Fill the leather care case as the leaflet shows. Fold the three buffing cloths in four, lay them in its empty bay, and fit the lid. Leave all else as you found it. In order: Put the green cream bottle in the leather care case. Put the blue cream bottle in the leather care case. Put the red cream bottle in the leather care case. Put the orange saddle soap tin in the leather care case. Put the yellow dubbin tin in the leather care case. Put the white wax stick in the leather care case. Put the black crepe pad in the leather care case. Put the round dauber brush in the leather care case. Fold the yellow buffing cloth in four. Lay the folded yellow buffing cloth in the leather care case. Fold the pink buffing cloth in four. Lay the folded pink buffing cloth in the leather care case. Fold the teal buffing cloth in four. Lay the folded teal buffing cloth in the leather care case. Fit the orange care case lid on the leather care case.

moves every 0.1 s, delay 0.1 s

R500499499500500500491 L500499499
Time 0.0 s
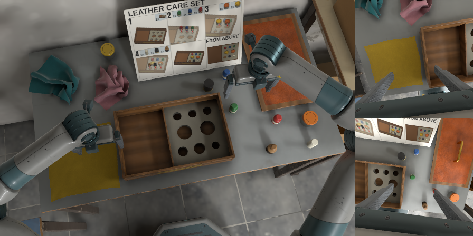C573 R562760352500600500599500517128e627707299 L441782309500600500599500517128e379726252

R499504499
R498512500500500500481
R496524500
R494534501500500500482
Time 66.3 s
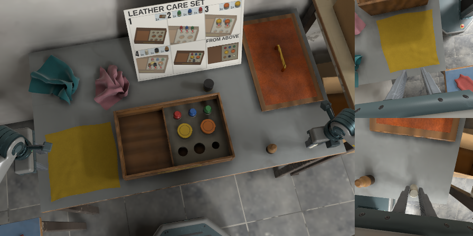C573 R630807319500600500599500517029e681743251 L394783298500600500517500401045e362734221

hold
R500499499500500500493
hold
hold
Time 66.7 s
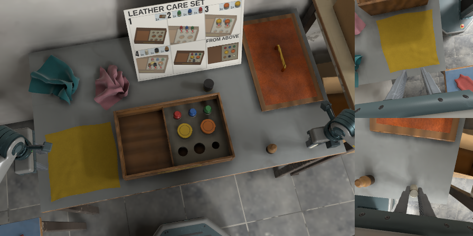C573 R630807319500600500599500517024e682743251 L394783298500600500517500401045e362734221

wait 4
R501499500
hold
hold
R500499499
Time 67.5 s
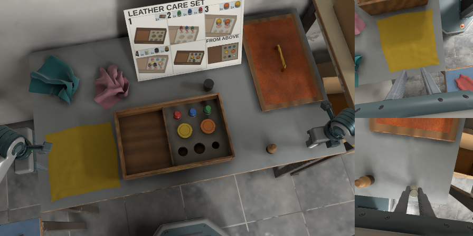C573 R631807319500600500599500517024e682743251 L394783298500600500517500401045e362734221

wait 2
R500489499
R500477499
R500459499e498489503
R498448499e497485505
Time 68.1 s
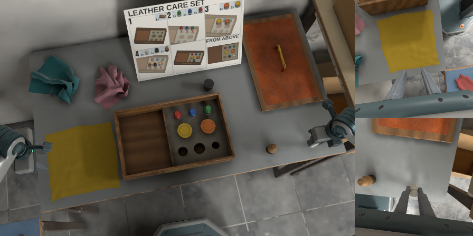C573 R631801319500600500599500517024e681742251 L394783298500600500517500401045e362734221

R490448499500500500500e494480510
R479456499
R463471498
R449485499
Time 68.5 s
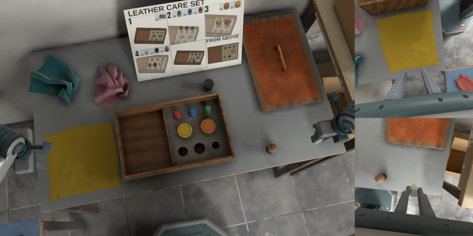C573 R625786319500600500599500517024e679735256 L394783298500600500517500401045e362734221

R440494499
R436498499
R435499498e473478538
R435500498e470478539
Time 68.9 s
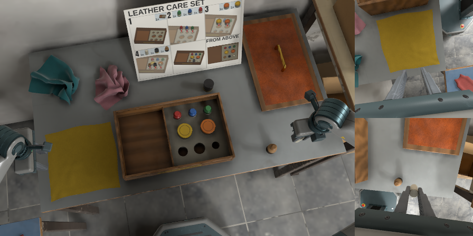C573 R607785319501600500599499517024e673730265 L394783298500600500517500401045e362734221

R436499498e467478539
R435499498e463479540
R435499499e459479540
R435499499
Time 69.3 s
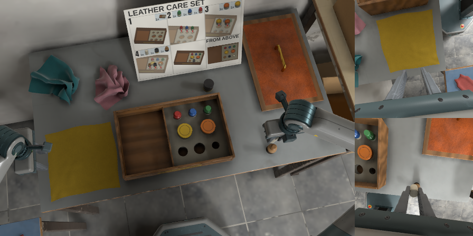C573 R585785318501600500599499517024e662722278 L394783298500600500517500401045e362734221

R436499499
R436500498
R436500498e448485535
R436500499e447486532
